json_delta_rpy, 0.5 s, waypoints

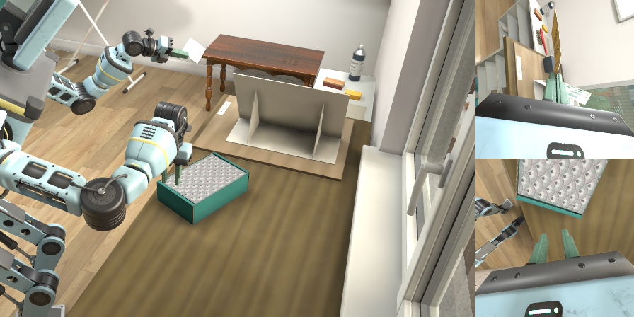R 532 -161 156, 0 0 -100, 92 -38 0, 28. L 627 480 270, 93 21 -30, 37 -53 76, 0. Base. Camera 468 -1292 1002, 18 81 -56, 98 -17 7

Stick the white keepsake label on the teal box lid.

{"right": {"position": {"x": 32.5, "y": -4.4, "z": 3.4}, "rotation": {"roll": 0.1, "pitch": -0.4, "yaw": -5.0}}, "left": {"position": {"x": 12.9, "y": -100.2, "z": 48.1}, "rotation": {"roll": 41.8, "pitch": 5.7, "yaw": -15.3}}, "base": {"forward": 0.0, "left": 0.2, "turn_left": 0.0}}
